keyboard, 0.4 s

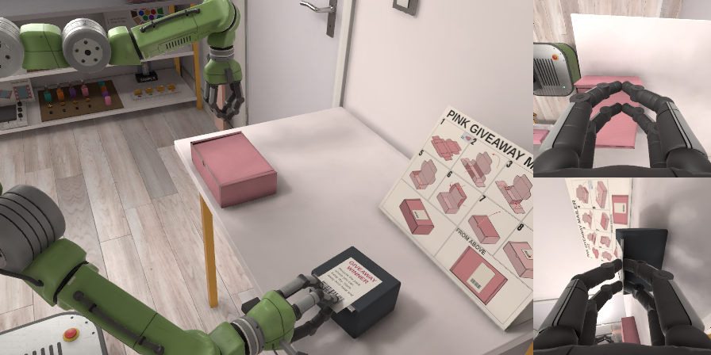R 108 616 523, 78 14 61, -11 99 -8, 0, tips 18 -5 146, 18 6 146, -18 5 146, -18 -5 145. L -101 566 1093, 1 100 -1, 90 0 43, 0, tips 18 6 146, 18 -7 146, -18 -6 146, -18 7 146. Base. Camera 1434, 1 58 82, 100 -2 0

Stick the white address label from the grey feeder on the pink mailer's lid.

R> a16 r24 s12
